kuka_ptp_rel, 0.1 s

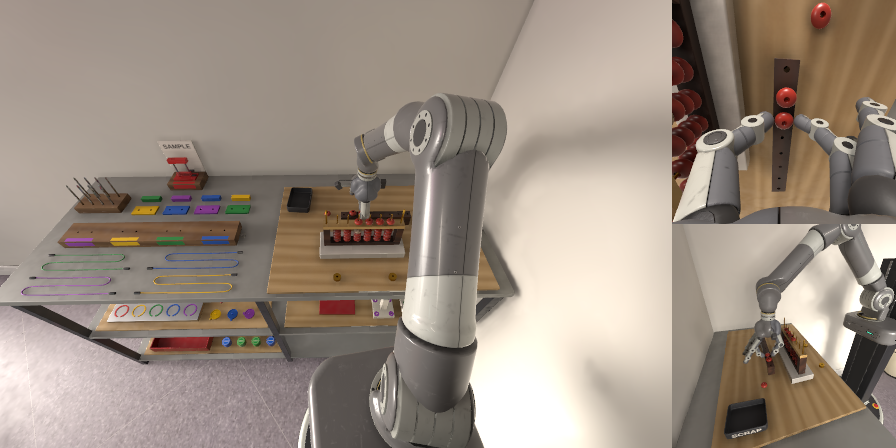R joints 17 38 17 94 -28 55 -2, 660 -53 76, 6 -1 -100, 99 -13 6, 27, tips 0 -26 176, 30 101 174, 0 24 178, -30 102 174. Torso joints 758. Base. Camera 17 145 774, 65 -10 -76, -15 -99 0

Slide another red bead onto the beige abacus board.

GRIP(36.7)
SET_index({index_x 0.0, index_y 8.7, index_z -6.1})
SET_ring({ring_x 0.0, ring_y 6.7, ring_z -4.6})
